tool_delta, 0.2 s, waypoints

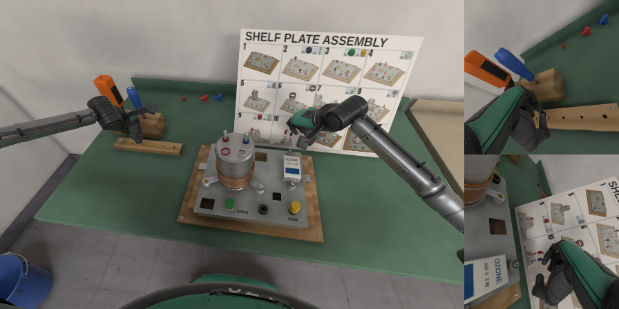R 217 463 434, 25 96 16, -55 1 83, 10, tips 18 29 107, 17 65 108, 6 44 74, -10 40 66, -22 39 59. L -325 499 472, -1 100 0, 31 0 -95, 3, tips 18 -33 106, 19 -59 108, 6 -44 68, -10 -41 61, -21 -40 55. Base. Head 8 48. Camera 558, -1 78 62, 100 1 0

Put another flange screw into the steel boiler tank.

R501506499499500500501t500500500i500499500m500500499r500500500l501501499 L544525490500501534497t501498498i501504498m500500500r500500500l500500500 B500500500
